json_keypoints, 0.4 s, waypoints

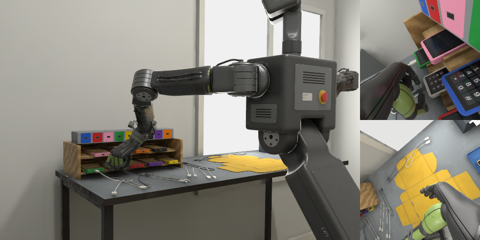R 470 -418 270, -4 91 -42, 55 -33 -77, 96, tips 15 -12 123, 21 106 124, 4 106 125, -13 107 122, -28 104 102. L 565 387 29, 22 -1 -98, 1 -100 1, 11, tips 17 -28 106, 18 -65 108, 7 -43 69, -10 -41 60, -22 -40 54. Base. Camera -733 999 303, 81 -58 -5, -58 -82 1
{"right": {"points": [474.4, -527.3, 320.5, 438.1, -399.2, 314.7, 501.8, -437.7, 225.7], "thumb": [14.9, -12.0, 123.1], "index": [21.1, 105.6, 124.2], "middle": [3.9, 106.3, 125.3], "ring": [-12.5, 106.7, 121.6], "little": [-28.1, 104.4, 102.2]}, "left": {"points": [538.7, 387.5, 145.8, 565.0, 371.3, 28.9, 564.5, 401.9, 28.5], "thumb": [16.7, -28.3, 106.3], "index": [17.9, -64.5, 107.9], "middle": [6.7, -43.4, 69.1], "ring": [-9.6, -41.4, 60.3], "little": [-22.2, -40.4, 53.6]}, "base": [0.0, 0.0, 0.000]}

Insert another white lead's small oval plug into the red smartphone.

{"right": {"points": [474.5, -527.4, 320.4, 438.3, -399.3, 314.6, 502.0, -437.8, 225.7]}, "left": {"points": [523.9, 390.7, 156.5, 549.8, 373.6, 39.7, 551.0, 402.1, 39.3], "thumb": [17.0, -30.0, 105.8], "index": [17.9, -63.6, 107.9], "middle": [6.7, -43.4, 74.1], "ring": [-9.6, -40.9, 64.4], "little": [-20.5, -38.4, 58.9]}}
